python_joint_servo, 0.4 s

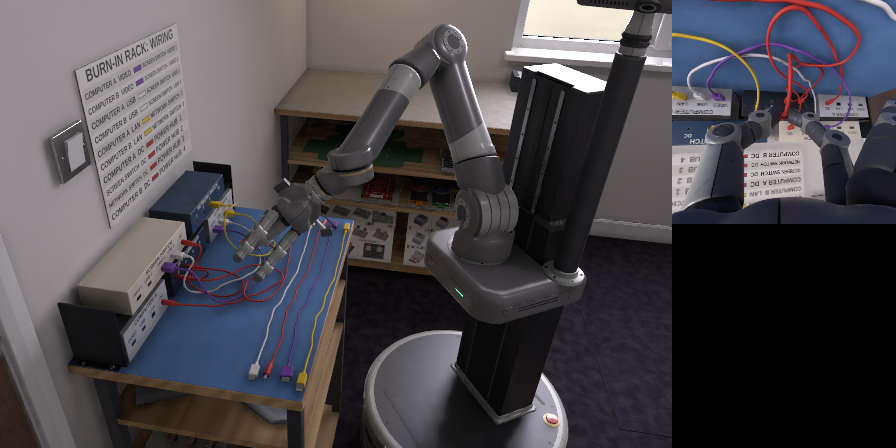R joints 95 40 102 137 -118 55 -7, 582 -124 100, 71 -26 -66, 39 92 6, 4, tips 0 -16 174, 30 125 157, 0 12 177, -30 127 155. Torso joints 534. Base. Camera 811 856 756, -34 -78 -52, -92 38 3
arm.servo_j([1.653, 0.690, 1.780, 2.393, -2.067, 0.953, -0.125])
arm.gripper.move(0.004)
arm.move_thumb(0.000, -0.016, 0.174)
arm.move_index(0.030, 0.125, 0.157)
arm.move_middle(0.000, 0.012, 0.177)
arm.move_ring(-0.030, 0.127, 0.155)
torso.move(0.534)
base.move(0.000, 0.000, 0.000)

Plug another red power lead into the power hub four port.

arm.servo_j([1.538, 0.726, 1.557, 2.393, -2.317, 0.915, 0.036])
arm.gripper.move(0.000)
arm.move_thumb(0.000, 0.017, 0.155)
arm.move_index(0.030, 0.124, 0.158)
arm.move_middle(0.000, -0.038, 0.142)
